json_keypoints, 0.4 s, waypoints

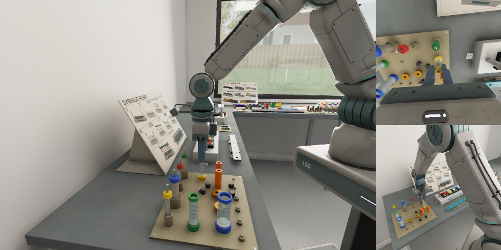R 543 -91 88, -1 0 -100, -34 -94 0, 17. Camera 679 421 338, -17 -95 -26, -98 18 -1
{"arm": {"points": [544.4, -91.7, 208.3, 549.7, -74.0, 88.3, 537.1, -108.9, 88.3]}}

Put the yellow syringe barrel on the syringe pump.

{"arm": {"points": [535.9, -116.4, 308.3, 535.5, -105.9, 188.4, 534.2, -126.3, 188.3]}}
